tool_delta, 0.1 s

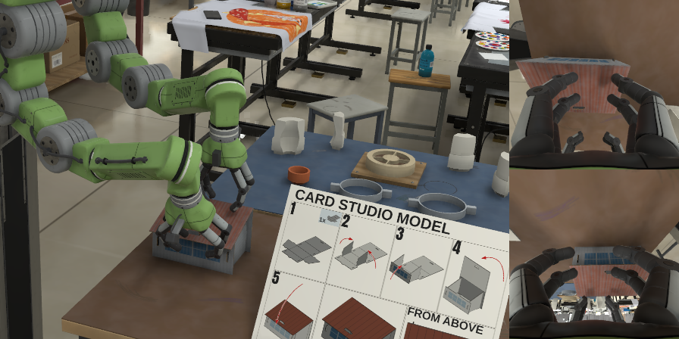R -61 806 1508, 14 90 42, -95 0 32, 50, tips 18 -33 133, 18 33 134, -18 33 134, -18 -33 134. L -16 763 1648, 4 99 11, 95 0 -32, 48, tips 18 32 148, 18 -32 148, -18 -30 147, -18 30 147. Base. Camera 897, 3 39 92, 100 -7 0

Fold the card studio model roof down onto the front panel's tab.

R494501471500504499504t500499500i500503501m500503501r500498501 L526499470500492500509t500504499i500496499m500495500r500505500 B500500500
